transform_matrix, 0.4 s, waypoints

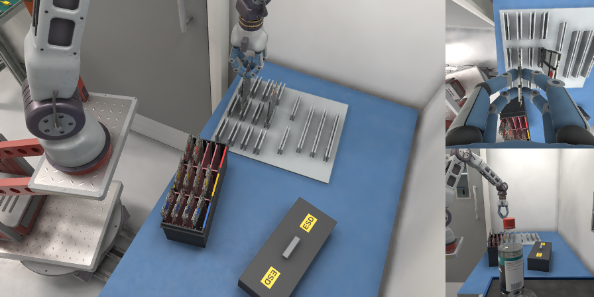R 727 257 214, 0 0 -100, 97 -23 0, 0, tips 18 -8 146, 18 8 146, -18 8 146, -18 -8 146. Base. Camera 763 -469 916, -8 54 -84, 99 14 0
matrix: 0.226 0.974 0.004 0.727 0.974 -0.226 0.002 0.257 0.003 0.003 -1.000 0.214; gripper: 0.000; thumb: 0.018 -0.008 0.146; index: 0.018 0.008 0.146; middle: -0.018 0.008 0.146; ring: -0.018 -0.008 0.146
base: 0.000 0.000 0.000

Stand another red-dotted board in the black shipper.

matrix: 0.173 0.985 -0.009 0.707 0.985 -0.173 0.002 0.191 0.001 -0.009 -1.000 0.274; thumb: 0.018 0.005 0.140; index: 0.018 -0.009 0.137; middle: -0.018 -0.012 0.136; ring: -0.018 0.011 0.137
